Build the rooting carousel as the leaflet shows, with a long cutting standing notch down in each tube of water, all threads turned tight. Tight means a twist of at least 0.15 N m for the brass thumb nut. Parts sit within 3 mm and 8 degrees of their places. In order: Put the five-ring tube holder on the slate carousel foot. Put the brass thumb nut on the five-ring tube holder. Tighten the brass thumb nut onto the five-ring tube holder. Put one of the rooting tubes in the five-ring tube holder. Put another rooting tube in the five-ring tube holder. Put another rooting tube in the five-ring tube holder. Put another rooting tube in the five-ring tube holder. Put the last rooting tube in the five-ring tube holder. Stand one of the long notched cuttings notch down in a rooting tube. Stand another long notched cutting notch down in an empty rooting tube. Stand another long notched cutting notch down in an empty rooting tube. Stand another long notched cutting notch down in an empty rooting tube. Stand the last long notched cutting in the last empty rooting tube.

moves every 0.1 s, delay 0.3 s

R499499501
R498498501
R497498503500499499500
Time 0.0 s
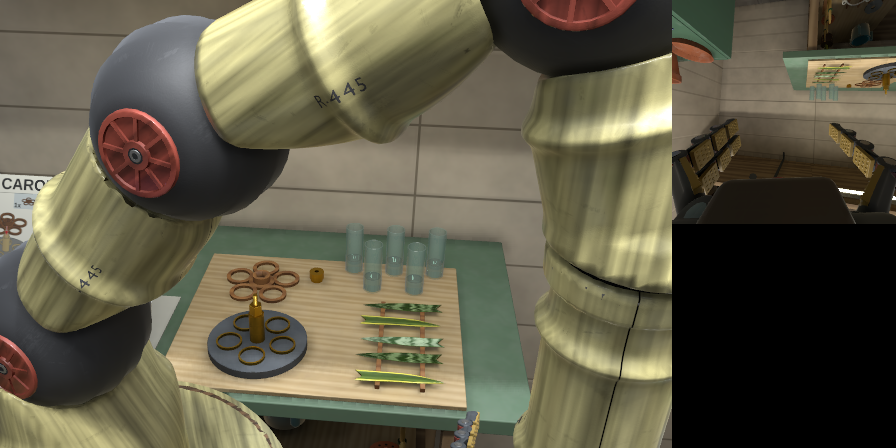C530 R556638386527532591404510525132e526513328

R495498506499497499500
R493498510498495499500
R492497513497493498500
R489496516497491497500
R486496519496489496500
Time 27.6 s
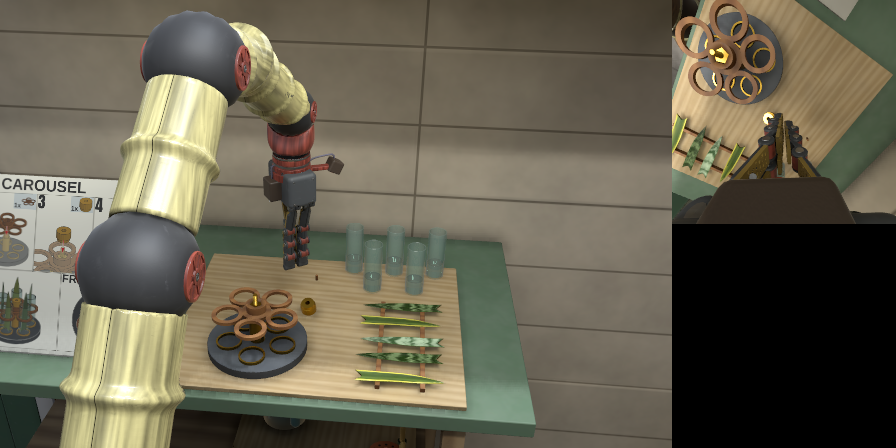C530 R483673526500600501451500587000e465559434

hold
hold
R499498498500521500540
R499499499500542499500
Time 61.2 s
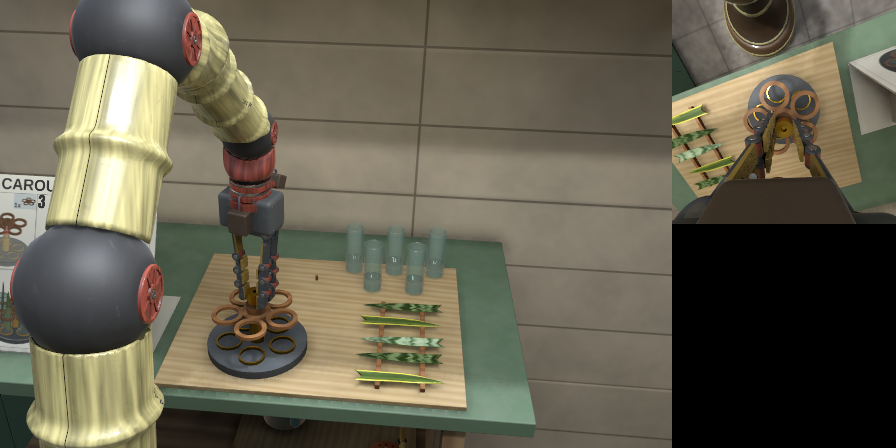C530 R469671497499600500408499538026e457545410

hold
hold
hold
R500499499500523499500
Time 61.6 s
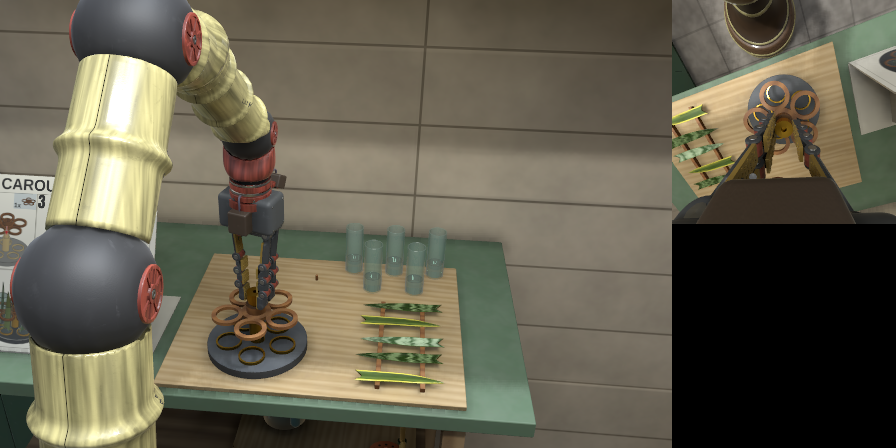C530 R469671497499600500408499538025e457545410

R500499499500546499500
R500499499500558499500
R500499499500558499500
R500499499499559499500
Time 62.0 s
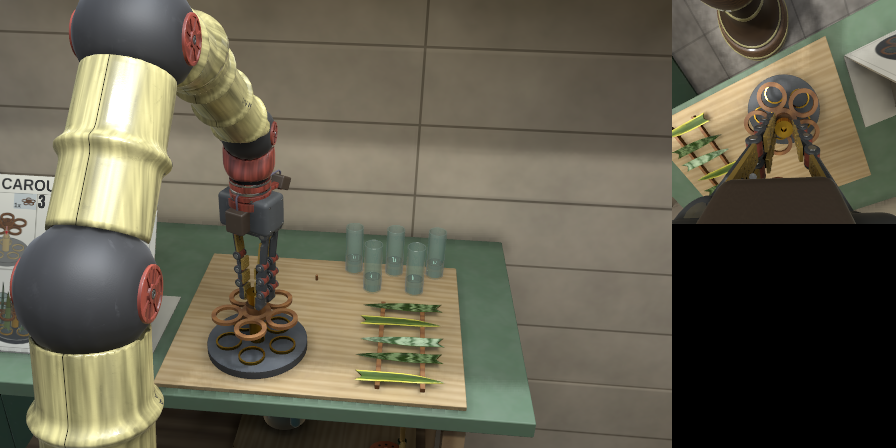C530 R469671497499600500417499556025e457545410

R500499499499559499500
R500499499499558499500
R500499499499558499500
R500499499499558499500
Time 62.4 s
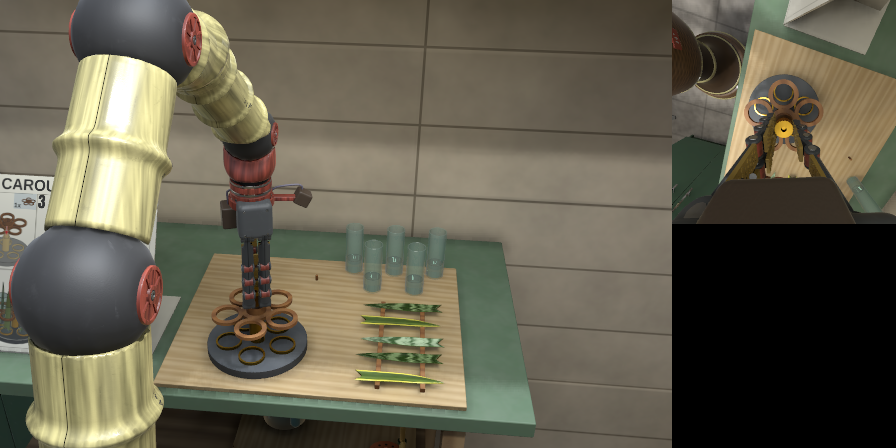C530 R469671497499600501486499599025e457545409

R500499499499558499500
R500499499499558500500
R500499499499559500500
R500499499499559500500
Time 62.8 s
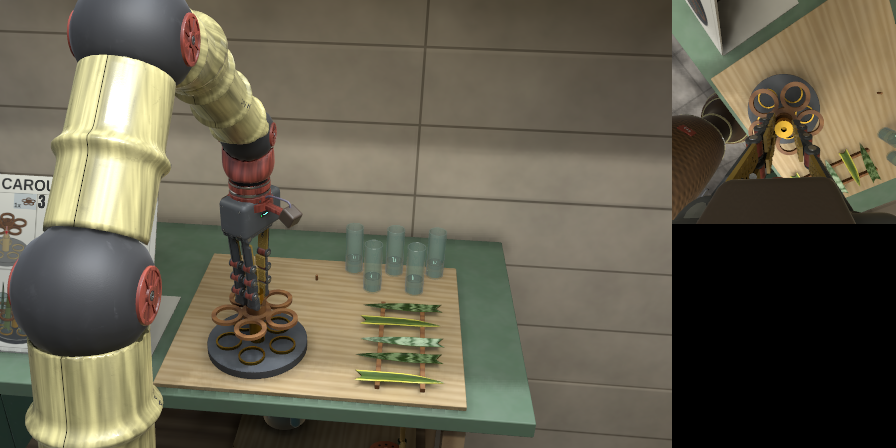C530 R469671497500600501563499578025e457545409

R500499499500559500500
R500499499500558500500
R500499499500558500500
R500499499500558499500
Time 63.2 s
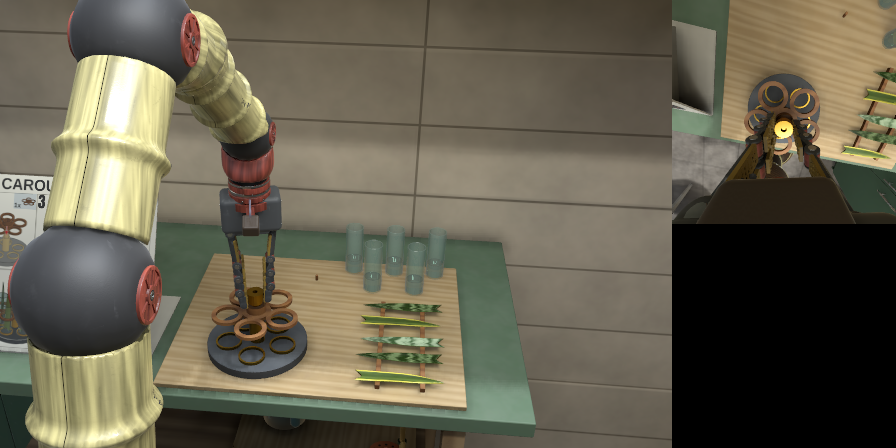C530 R469671497500600500600500506025e457545410

R500498499500559499500
R500498499500559499500
R500498499499558499500
R500499499499558499500
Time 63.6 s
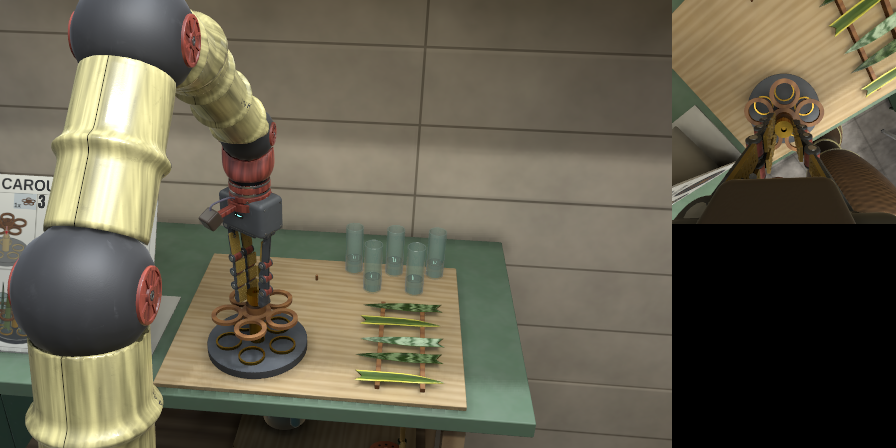C530 R469671497500600500572500431025e457545410

R500499499499558499500
R500499499499559499500
R500499499499559499500
R500499499499558499500
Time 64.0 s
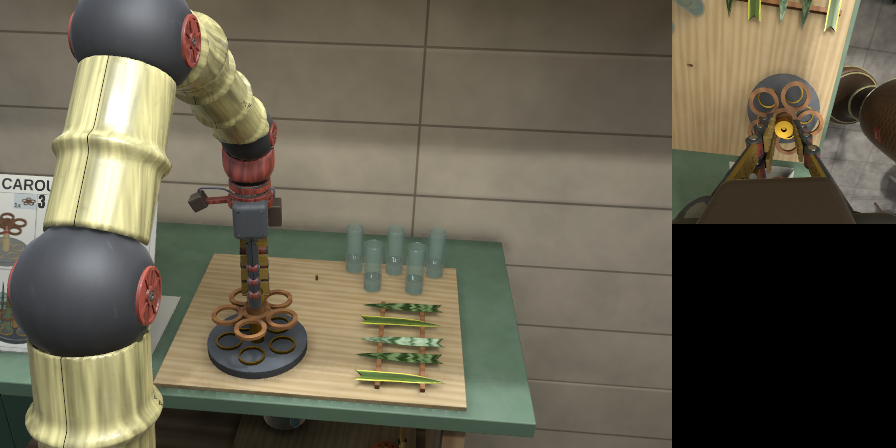C530 R469671497500600500497500400025e457545409

R500499499499558499500
R500499499500558500500
R500499499500555500510
R500499499500536499500
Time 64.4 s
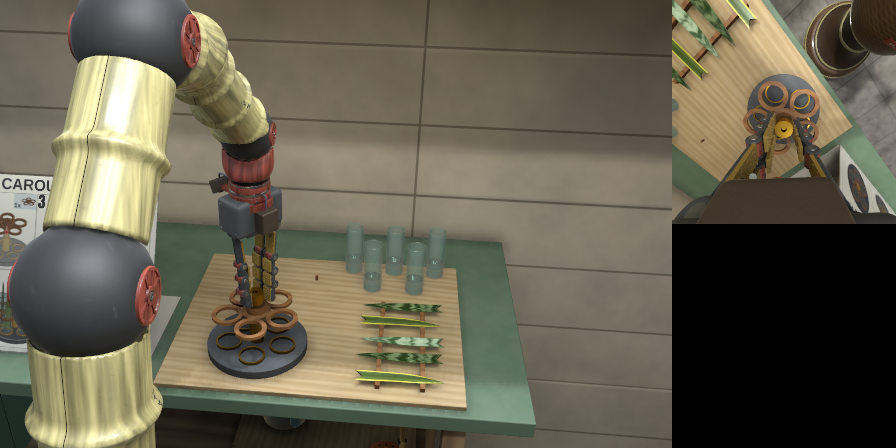C530 R469671497500600500425500434025e457546410

Re501497509
R500498499500502500500
hold
hold
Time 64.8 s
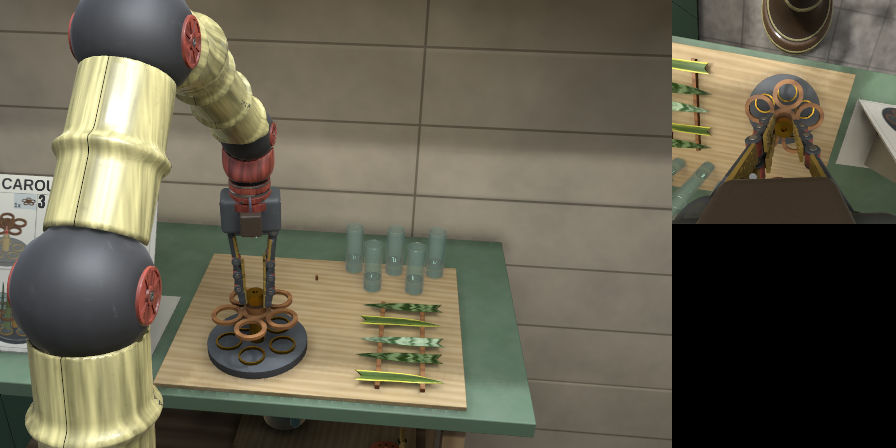C530 R469671497500600500400500491028e457546410

hold
hold
hold
R500499499500477500500
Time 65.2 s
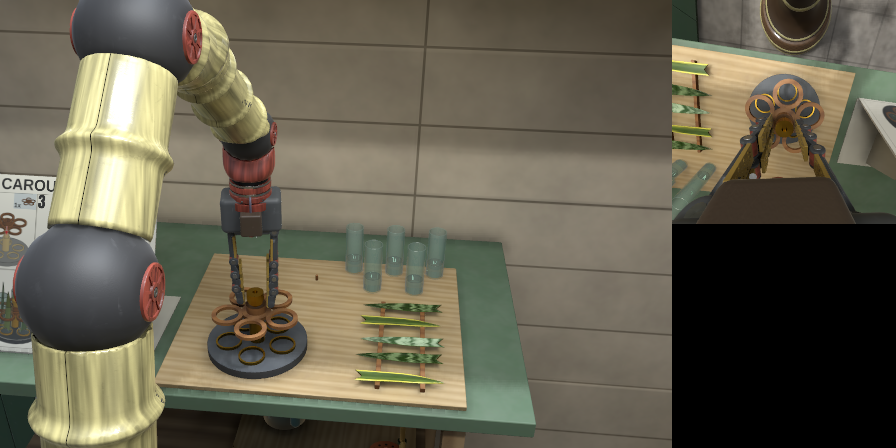C530 R469671497500600500400500491035e457545410

R500499499500454500500
R499498498500442501500
R499498498500442501500
R500498499500442501500
R500498499500442500500
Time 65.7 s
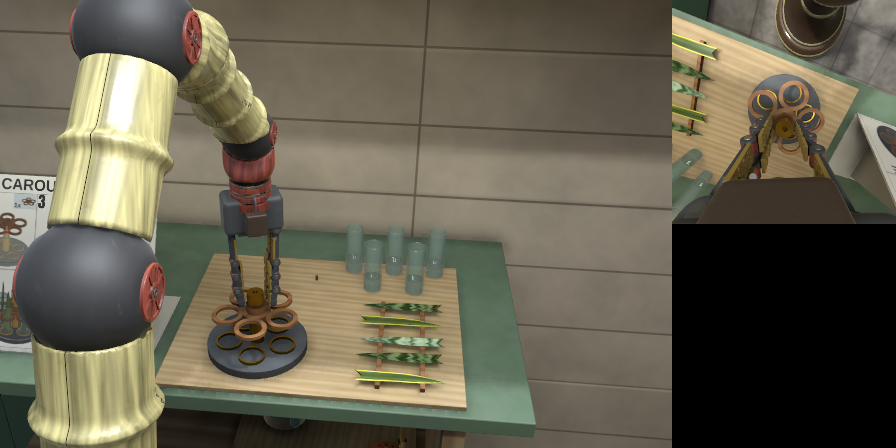C530 R469672497500600500408500462035e457545410

R500498499500442500500
R499498499501441501500
R499499499500441501500
R500499498500442501500
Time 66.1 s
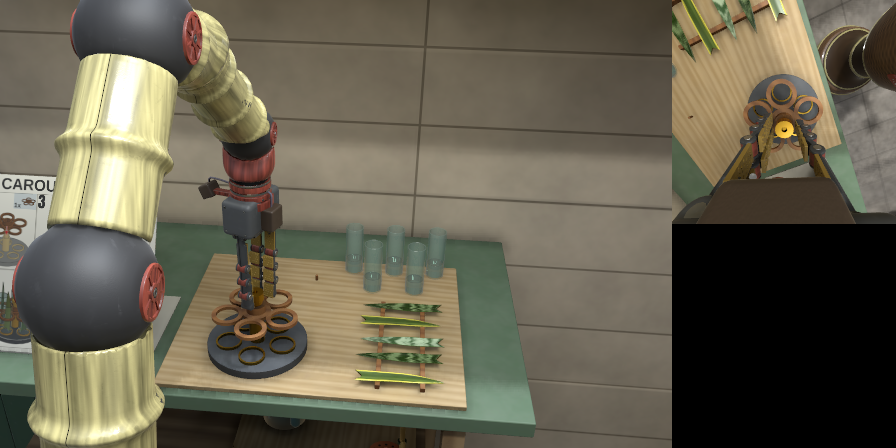C530 R469671497500600499466499406035e457545410

R500499498500442500500
R500498499500442500500
R499498499500441500500
R499498499500442501500
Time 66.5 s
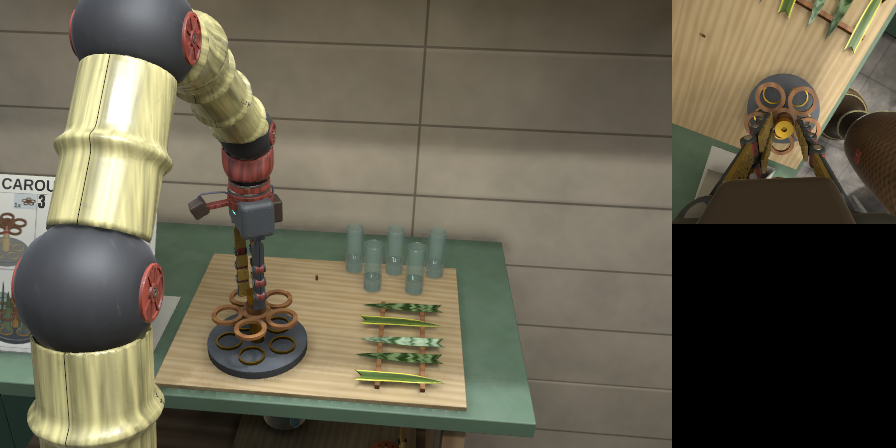C530 R469671497500600500546500411035e457545410

R500499499500442501500
R500498499500442501500
R500498499500441501500
R500498499501441501500
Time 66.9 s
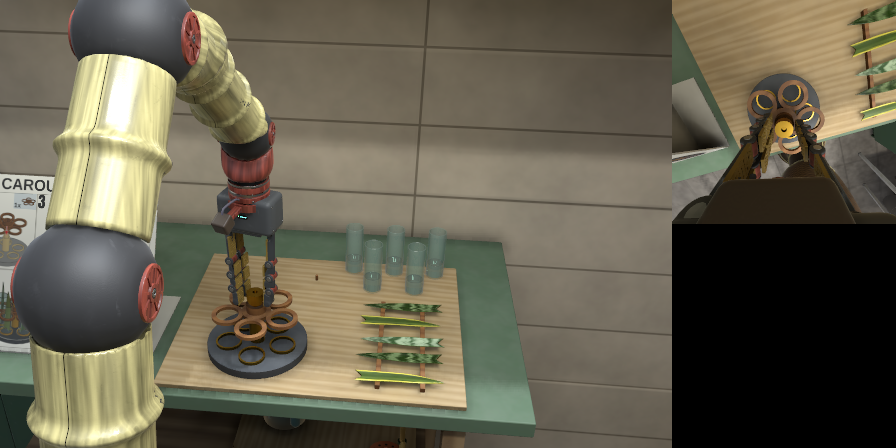C530 R469671497500600500597500474035e457545410

R500499499501442500500
R499499498501442500500
R499498499500442500500
R499498499500442501500
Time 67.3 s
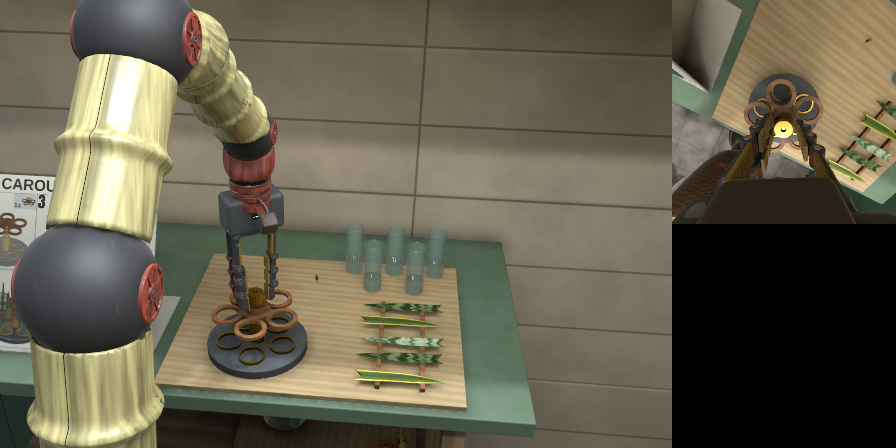C530 R469671497500600500584500554035e457545410

R500498499500442501500
R500498498500441500500
R500498498501441500500
R499498499501442501500
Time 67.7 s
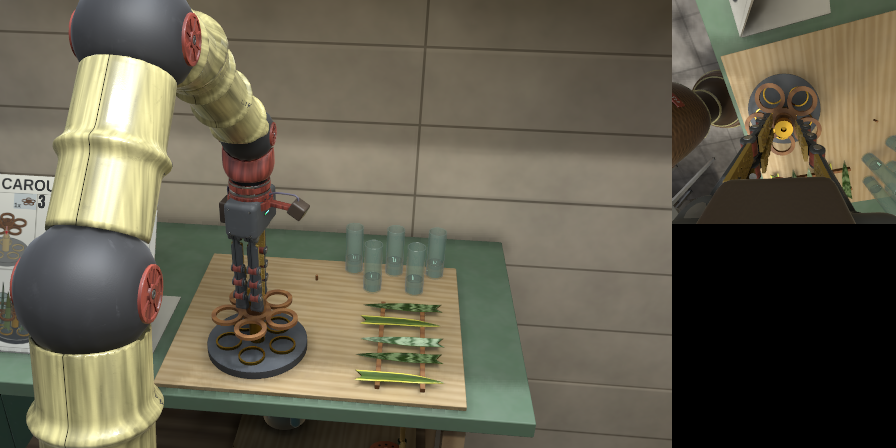C530 R469671497500600500518500598035e457545410

R500499499500442501500
R500498499500445500500
R499499499500464500500
R499498498
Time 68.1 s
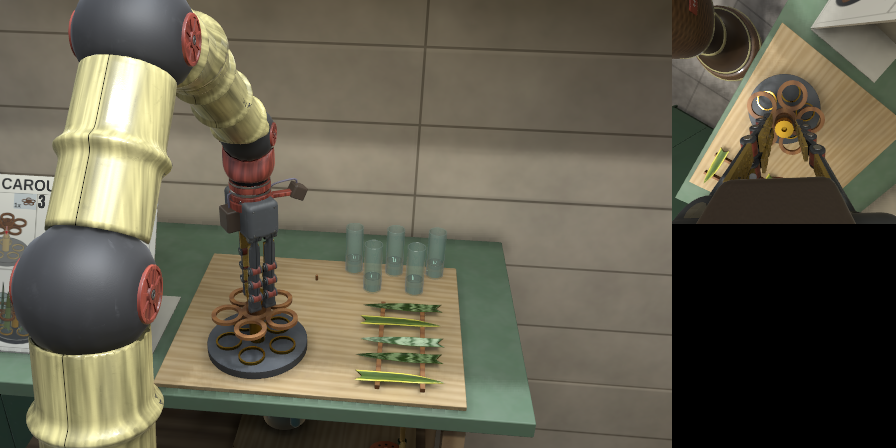C530 R469671497500600500439500579035e457545410

hold
R500498498500500500464
hold
hold
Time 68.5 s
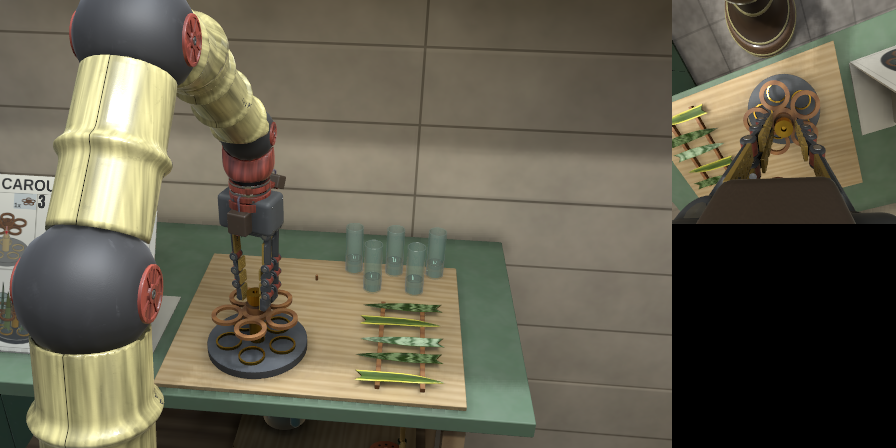C530 R469671497500600500407500538035e457545410

hold
hold
hold
hold
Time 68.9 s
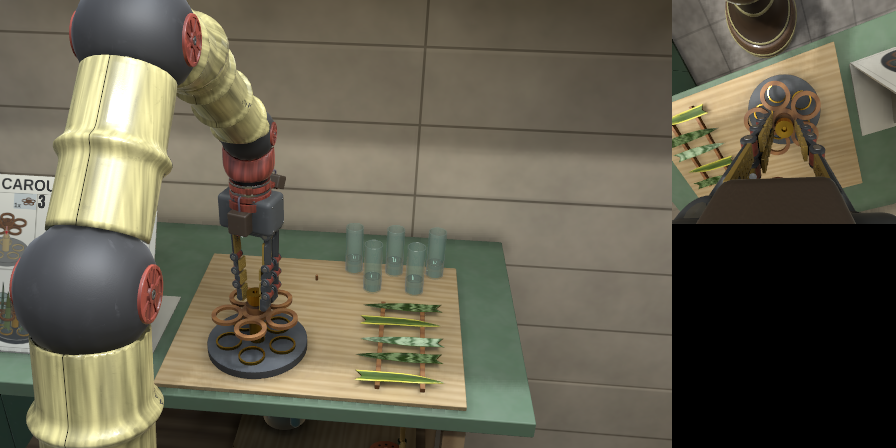C530 R469671497500600500407500538033e457545410

hold
hold
hold
R500498499500523500500
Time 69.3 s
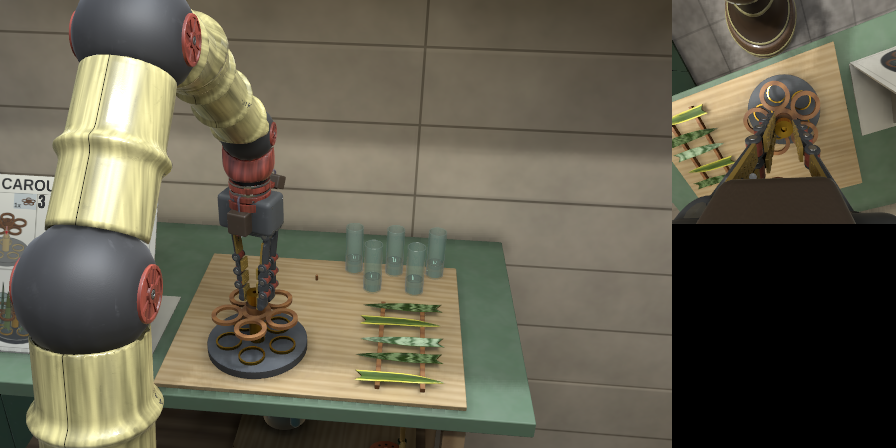C530 R469671497500600500407500538026e457545410

R500498499500546499500
R500498499500558499500
R500498499500558499500
R500498499500558499500
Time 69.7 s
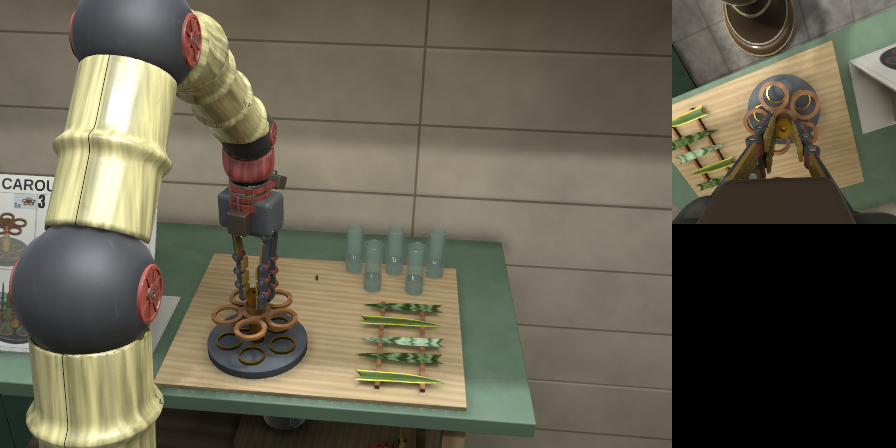C530 R469671497500600500412500548025e457545410

R500498499500558499500
R500498499499559499500
R500498499499559499500
R500498499499558499500
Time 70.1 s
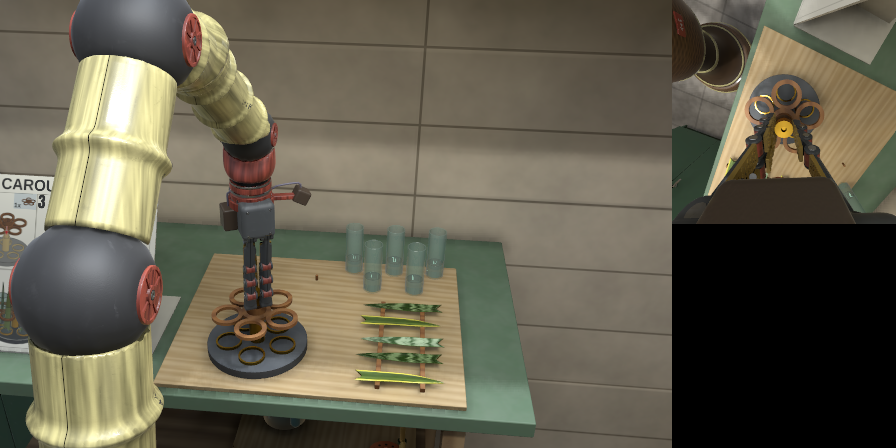C530 R469671497499600500475499597025e457545410

R500498499499558499500
R500498499499558499500
R500498499499559500500
R500498499500559500500
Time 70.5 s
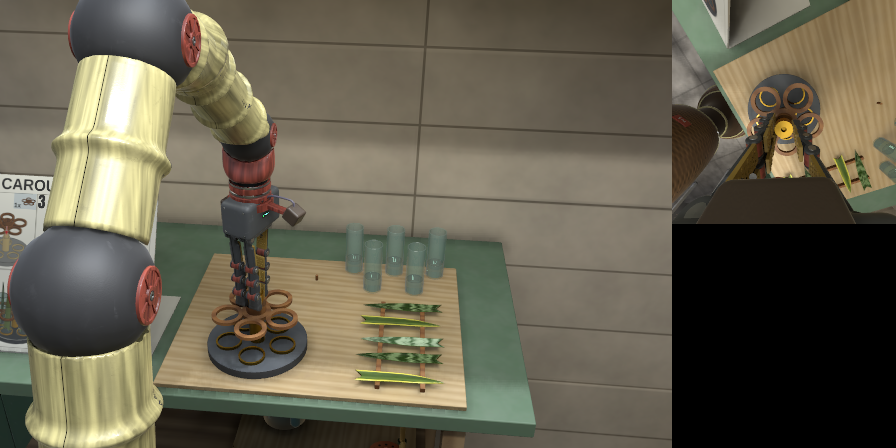C530 R469672497500600501555500584025e457545409

R500498499500558499500
R500498499500558499500
R500498499500559499500
R500498499500559499500
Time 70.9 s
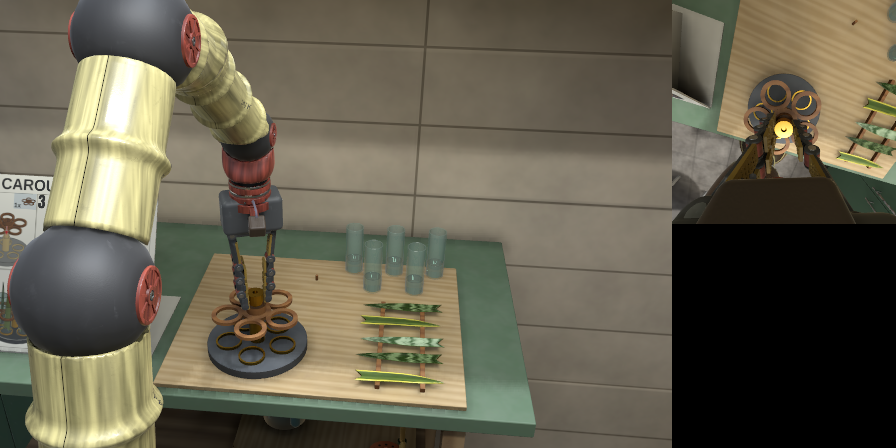C530 R469672497500600500599500516025e457545410

R500498499500558499500
R500498499499558499500
R500498499499558499500
R500498499499558499500
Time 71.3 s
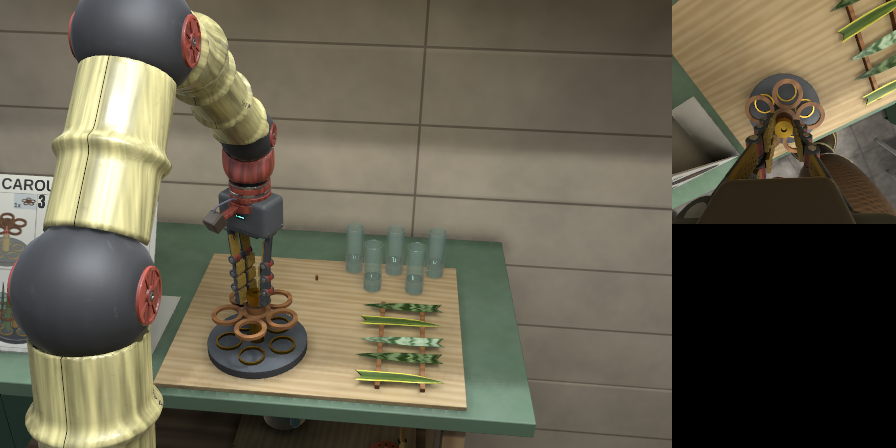C530 R469672497500600500579500438025e457546409

R500498499499558499500
R500498499499559499500
R500498499499559499500
R500498499499558499500
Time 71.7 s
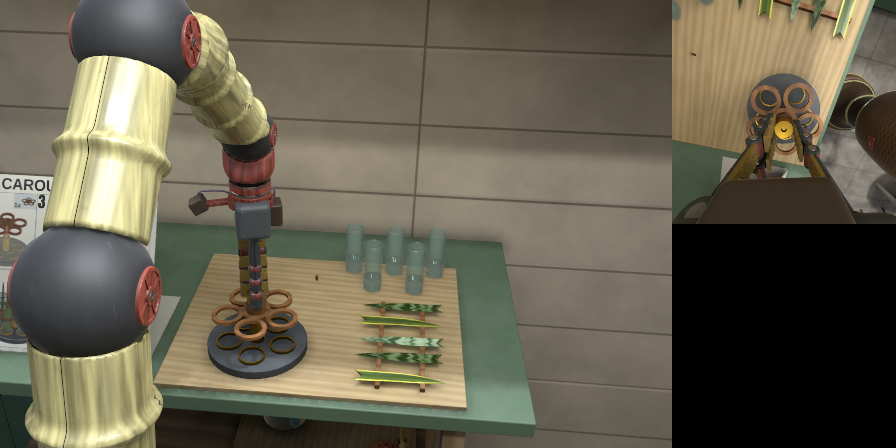C530 R469672497500600500508500400025e457546409

R500498499499558499500
R500498499499558499500
R500498499500555499511
R500498499500536500500
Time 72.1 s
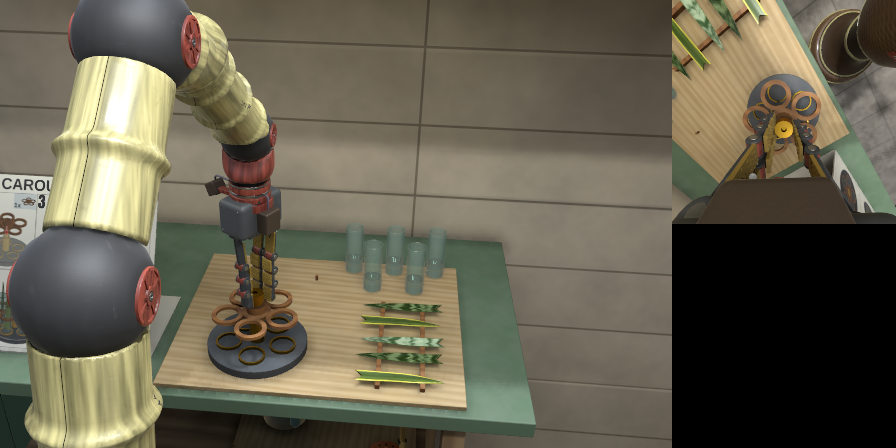C530 R469672497500600500432500427025e457546409

hold
hold
hold
hold
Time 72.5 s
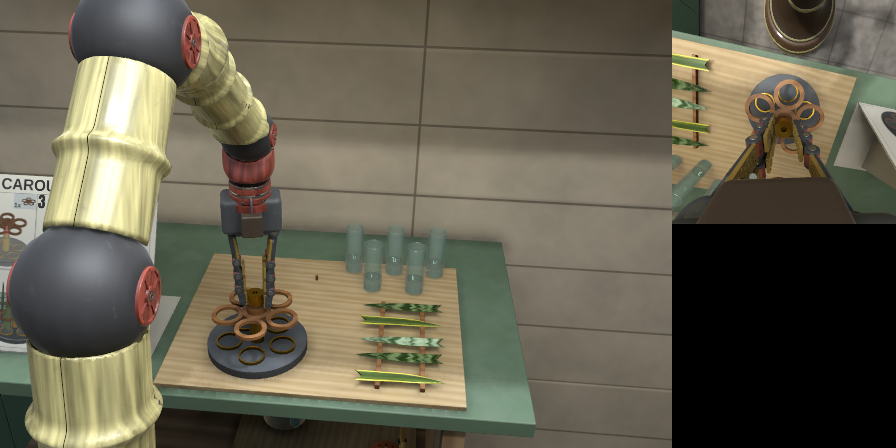C530 R469672497499600500401500489025e457546410

hold
hold
R500499499500477500500
R500499499500454500500
R499499499500443500500
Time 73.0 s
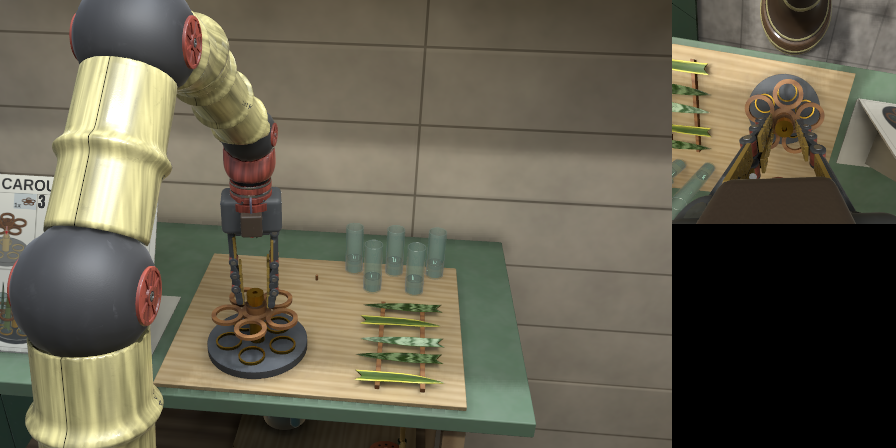C530 R469672497500600500400500491036e457546410

R499498498500442500500
R499498498500442501500
R500498498500442501500
R500498499500442501500
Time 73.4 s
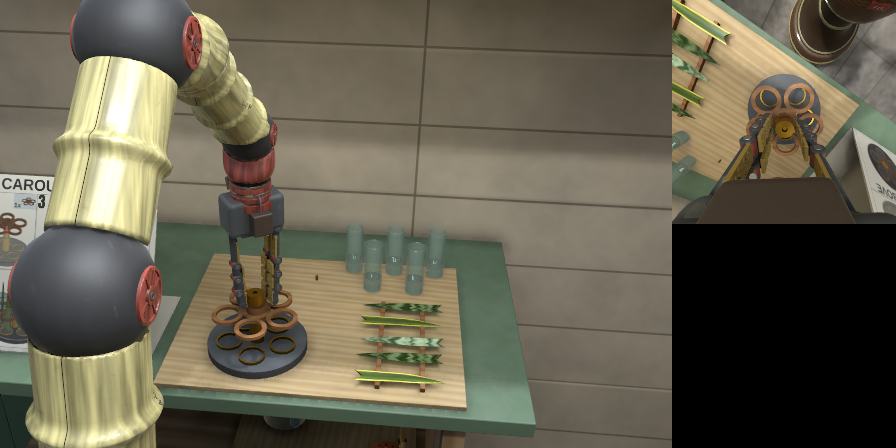C530 R469672497500600500418500443036e457546410

R500498499500442500500
R500498499500442500500
R499499498500442501500
R499499499500441501500
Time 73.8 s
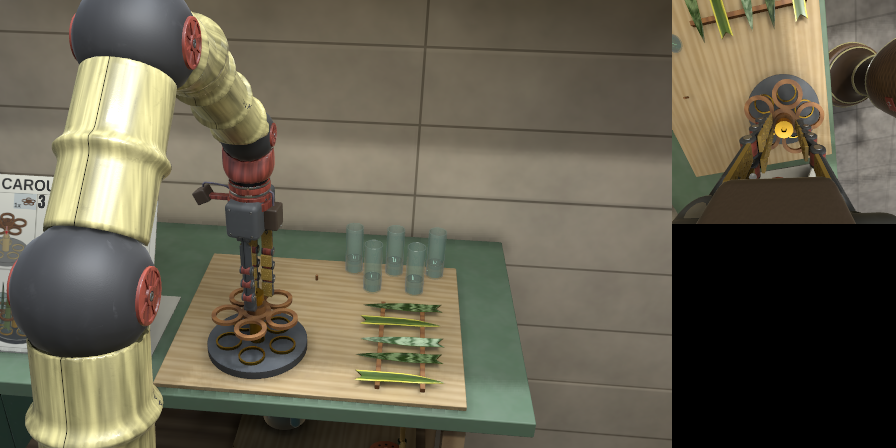C530 R469672497500600500486500401036e457546410

R500499499500441501500
R500498499500442501500
R500498498500442501500
R500498499501442500500
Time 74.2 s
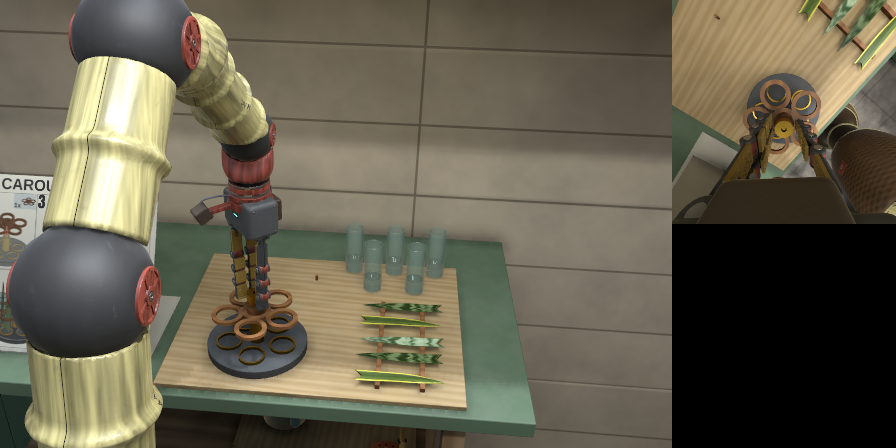C530 R469672497500600500564500423036e457546410

R500498499501442500500
R499498499500442500500
R499499499500442501500
R499499499500442501500
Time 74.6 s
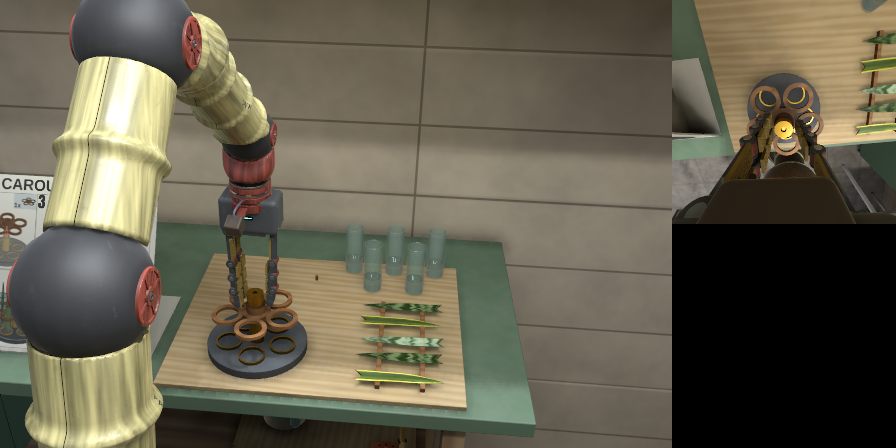C530 R469672497500600500600500495036e457546410

R500499498500442501500
R500498498501441500500
R500498499501441500500
R499498499500442500500
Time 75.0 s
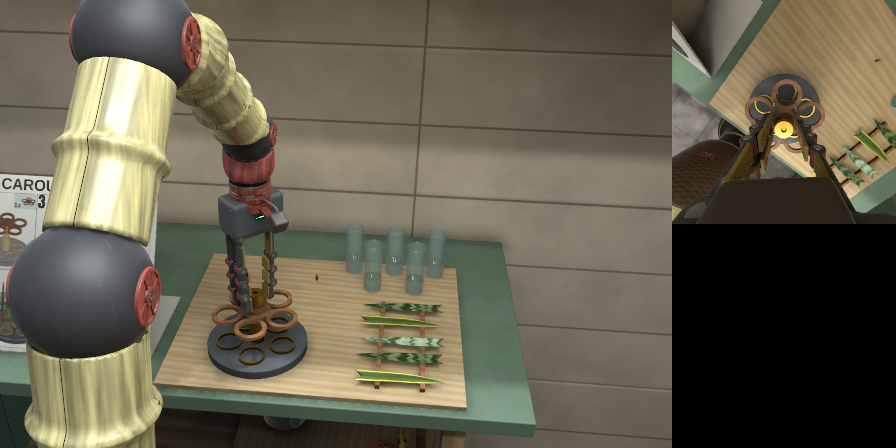C530 R469672497500600500572500570036e457546410

R499498499500442500500
R500498499500442501500
R500498499500442501500
R500498499500442501500
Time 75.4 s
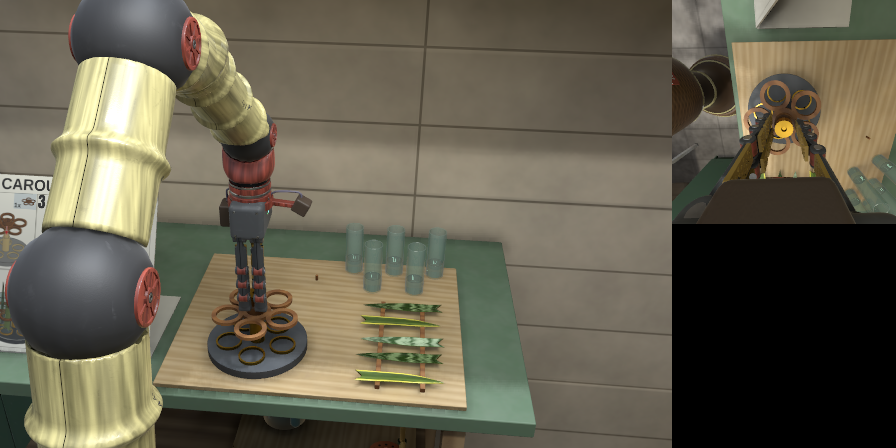C530 R469672497500600500497500600036e457546410

R499499498500445501500
R499499498501465500500
R500498498501486500500
hold
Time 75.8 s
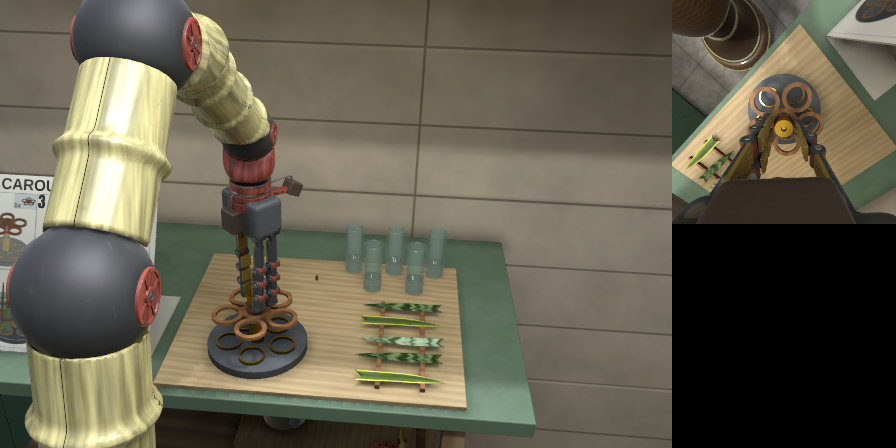C530 R469672497500600500424500566036e457546410

R500498499500500500464
hold
hold
hold
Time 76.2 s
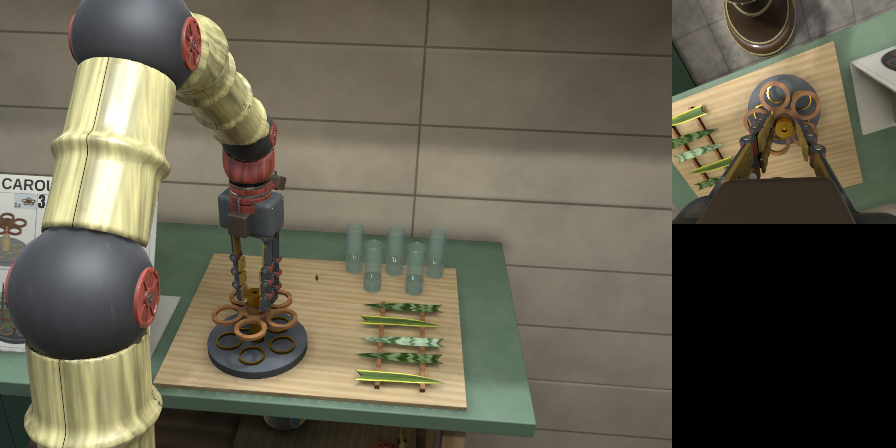C530 R469672496500600500408500538036e457546409

hold
hold
hold
hold
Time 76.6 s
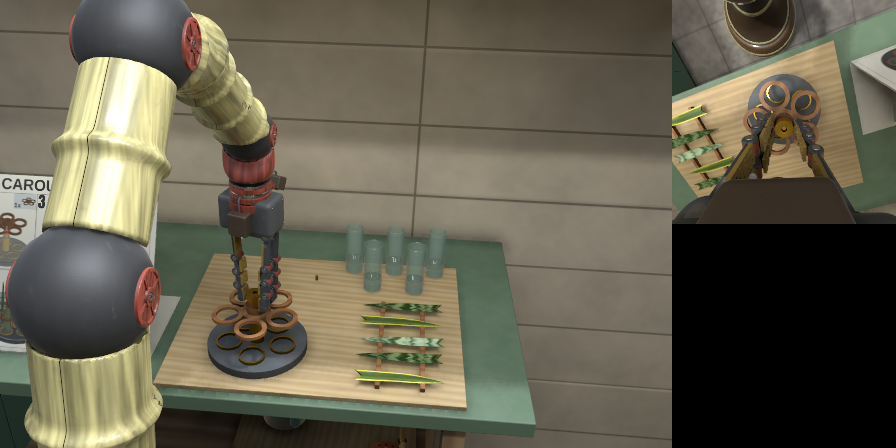C530 R469672497500600500408500539029e457546410

hold
hold
hold
hold
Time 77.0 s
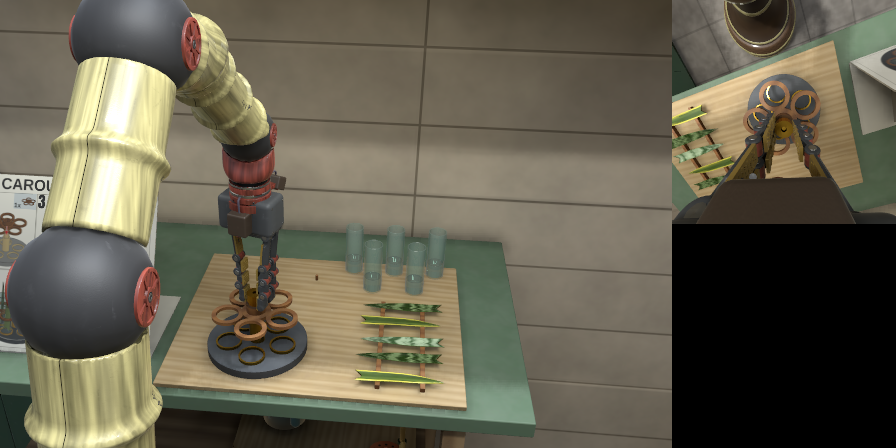C530 R469672497500600500408500539026e457546409

R500498499500523500500
R500498499500546500500
R500498499500557499500
R500498499500558499500
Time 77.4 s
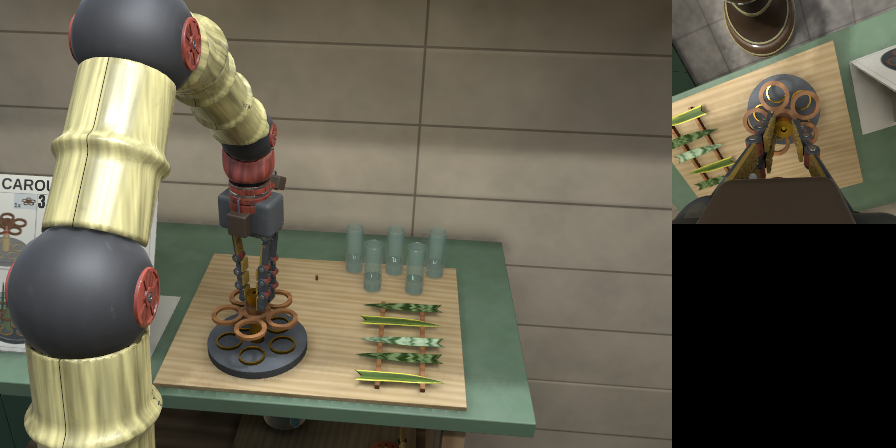C530 R469672497500600500409500541025e457546409

R500498499499558499500
R500498499499558499500
R500498499499558499500
R500498499499559499500
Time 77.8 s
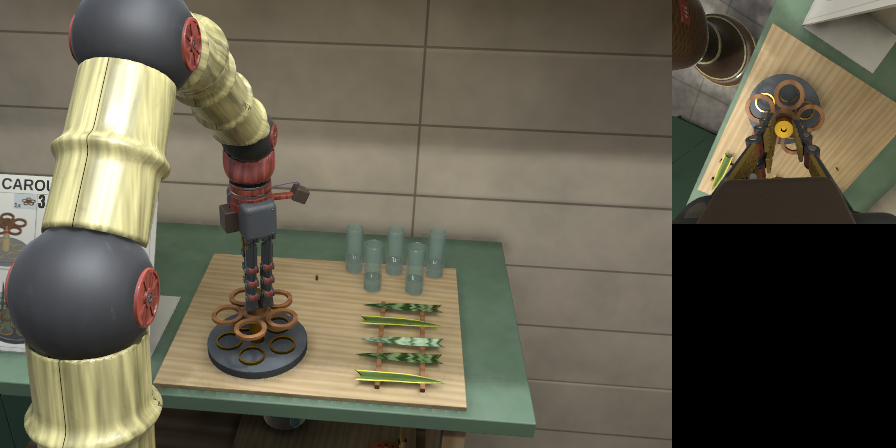C530 R469672497499600501466499594025e457546409

R500498499499559499500
R500498499499558500500
R500498499500558500500
R500498499500558500500
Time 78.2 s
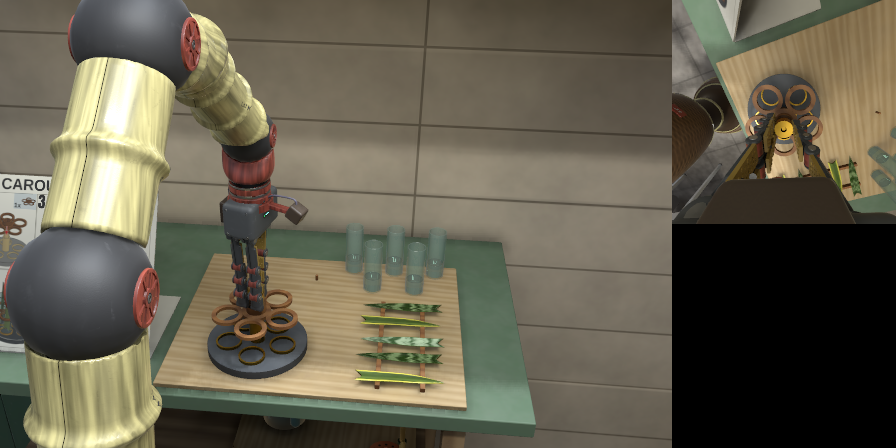C530 R469672497500600501546499589025e457546409

R500498499500558500500
R500498499500558499500
R500498499499559499500
R500498499499559499500
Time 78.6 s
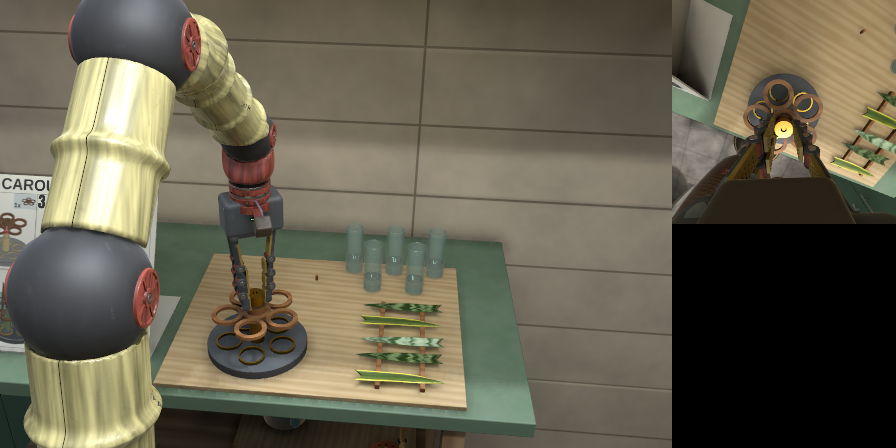C530 R469672497500600500596500527025e457546409

R500498499500558499500
R500498499500558499500
R500498499500558499500
R500498499500558499500
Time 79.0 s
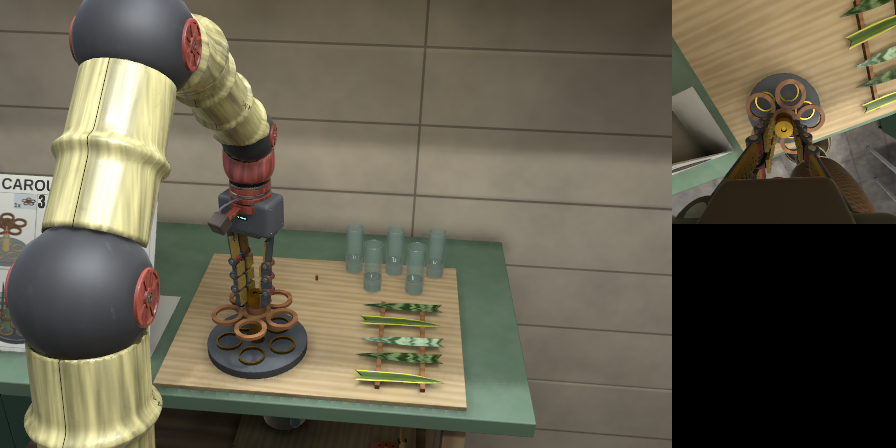C530 R469672497500600500585500447025e457546410

R500498499499558498500
R500498499499559498500
R500498499499559499500
R500498499499558499500
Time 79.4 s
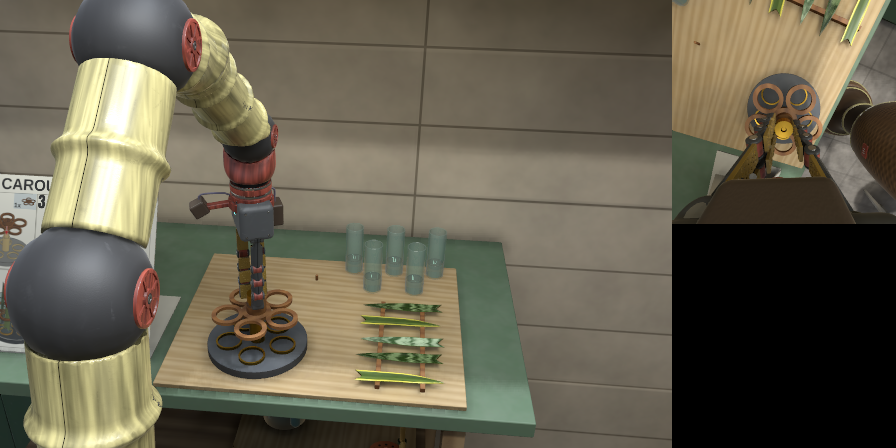C530 R469672497499600500518501402025e457546409

R500498499499558499500
R500498499499558499500
R500498499500558500500
R500498499500554499511
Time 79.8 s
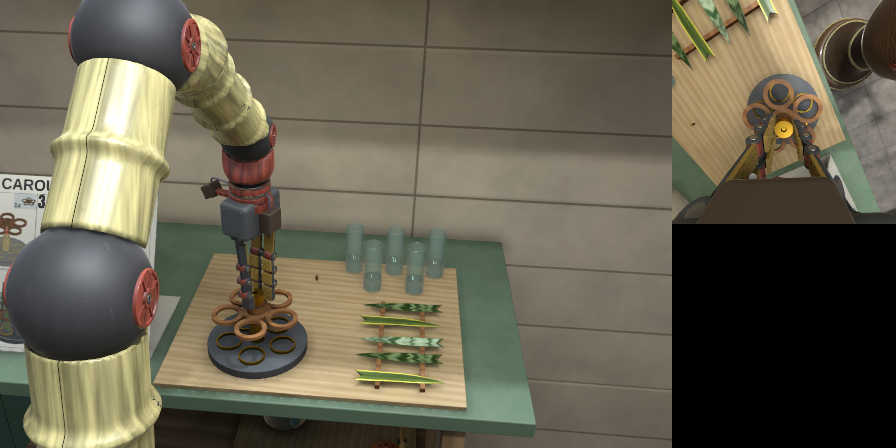C530 R469672497500600500440500420025e457546409

R500498499500536499500
hold
hold
R499499498500500500500
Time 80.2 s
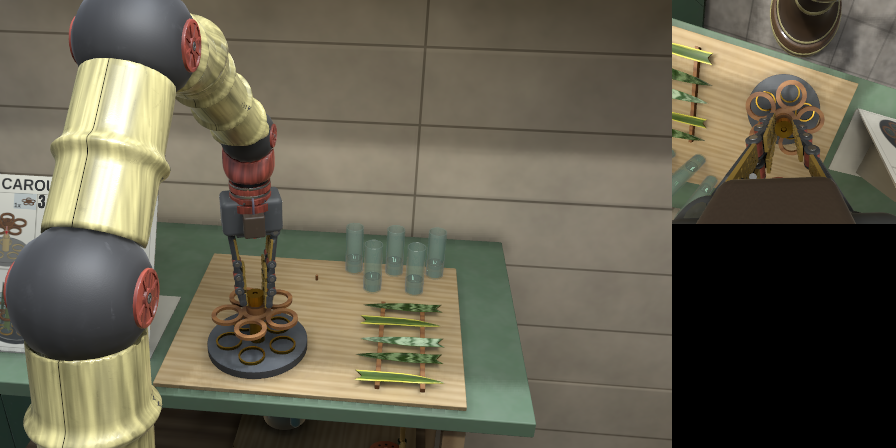C530 R469672497500600500401500485025e457547410

hold
hold
R500498499
hold
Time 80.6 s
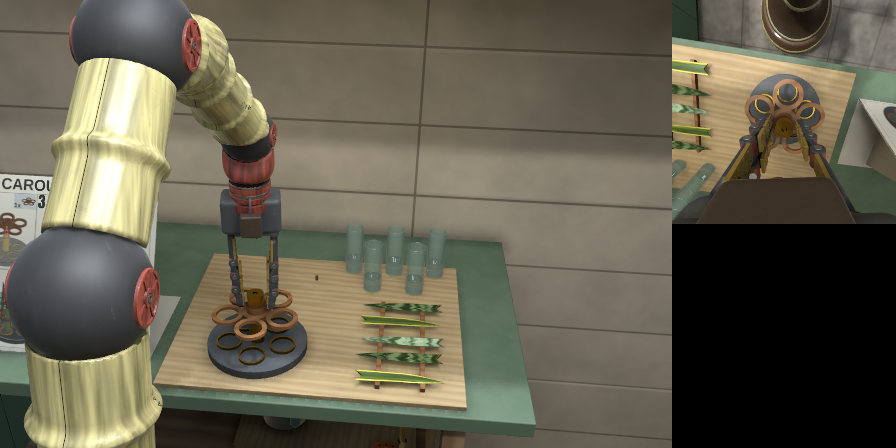C530 R469672497500600500400500491036e457546409

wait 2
R500498499500477500500
R500498499500454500500
R499499498500442501500
R499499498500441501500
R500498498500442501500
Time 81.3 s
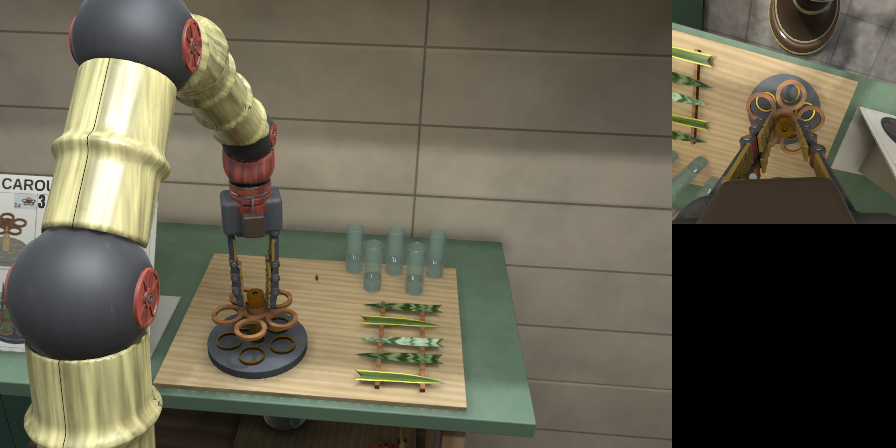C530 R469672497500600500404500471036e457547410

R500498499500442500500
R500498499500442500500
R499498499500441501500
R499498499500441501500
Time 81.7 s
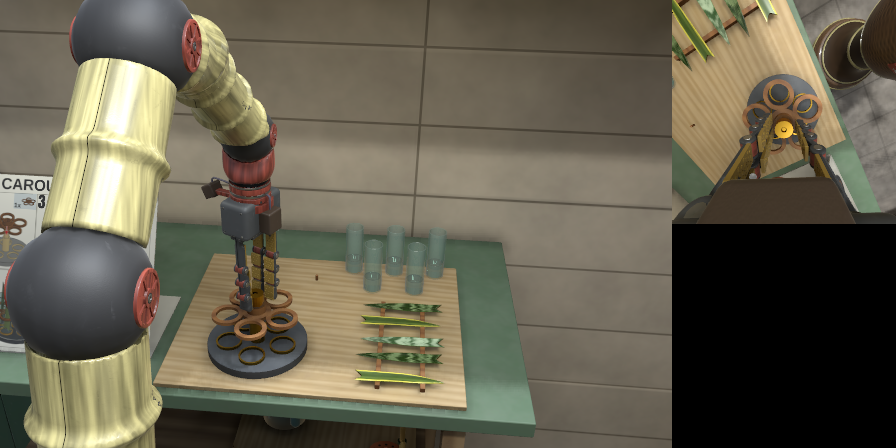C530 R469672497500600499457499410036e457547410

R500498499500442501500
R500499499500442501500
R500499499500442501500
R500499499501442500500
